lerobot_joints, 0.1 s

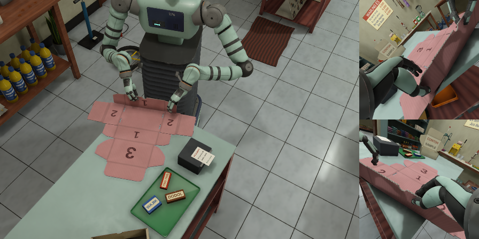R joints 20 21 -25 125 46 -93 73, 438 -68 865, 4 41 -91, 99 8 7, 0, tips 14 33 104, 18 42 105, 4 42 105. L joints 29 47 -40 128 41 -78 70, 445 124 858, 17 -14 -97, -92 32 -21, 40, tips 13 -13 104, 18 -66 105, 3 -65 105. Torso joints 237. Base. Camera 1463 382 2180, -58 -13 -80, -23 97 2
{"right_j1.pos": 19.9, "right_j2.pos": 20.8, "right_j3.pos": -24.5, "right_j4.pos": 124.9, "right_j5.pos": 46.3, "right_j6.pos": -92.5, "right_j7.pos": 73.1, "right_grip.pos": 0, "right_thumb_x.pos": 13.7, "right_thumb_y.pos": 33.2, "right_thumb_z.pos": 104.2, "right_index_x.pos": 17.8, "right_index_y.pos": 42.1, "right_index_z.pos": 104.6, "right_middle_x.pos": 4.0, "right_middle_y.pos": 42.3, "right_middle_z.pos": 104.6, "left_j1.pos": 29.0, "left_j2.pos": 47.0, "left_j3.pos": -39.8, "left_j4.pos": 127.6, "left_j5.pos": 41.1, "left_j6.pos": -77.5, "left_j7.pos": 70.2, "left_grip.pos": 49, "left_thumb_x.pos": 12.7, "left_thumb_y.pos": -13.2, "left_thumb_z.pos": 104.1, "left_index_x.pos": 17.6, "left_index_y.pos": -65.6, "left_index_z.pos": 105.3, "left_middle_x.pos": 3.1, "left_middle_y.pos": -65.4, "left_middle_z.pos": 105.1, "t1.pos": 237.1, "forward.pos": 0.0, "left.pos": 0.0, "turn_left.pos": 0.0}

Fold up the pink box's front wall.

{"right_j1.pos": 19.7, "right_j2.pos": 20.7, "right_j3.pos": -24.9, "right_j4.pos": 123.7, "right_j5.pos": 45.5, "right_j6.pos": -91.4, "right_j7.pos": 72.5, "right_grip.pos": 0, "right_thumb_x.pos": 17.3, "right_thumb_y.pos": 66.4, "right_thumb_z.pos": 84.1, "right_index_x.pos": 15.6, "right_index_y.pos": 20.8, "right_index_z.pos": 92.0, "right_middle_x.pos": 4.2, "right_middle_y.pos": 30.9, "right_middle_z.pos": 98.6, "left_j1.pos": 33.6, "left_j2.pos": 46.5, "left_j3.pos": -40.6, "left_j4.pos": 122.7, "left_j5.pos": 44.4, "left_j6.pos": -76.7, "left_j7.pos": 69.1, "left_grip.pos": 50, "left_thumb_x.pos": 12.8, "left_thumb_y.pos": -12.9, "left_thumb_z.pos": 104.1, "left_index_x.pos": 17.6, "left_index_y.pos": -65.7, "left_index_z.pos": 105.3, "left_middle_x.pos": 3.2, "left_middle_y.pos": -65.4, "left_middle_z.pos": 105.0, "t1.pos": 235.8, "forward.pos": -0.1, "left.pos": -0.1, "turn_left.pos": 0.0}
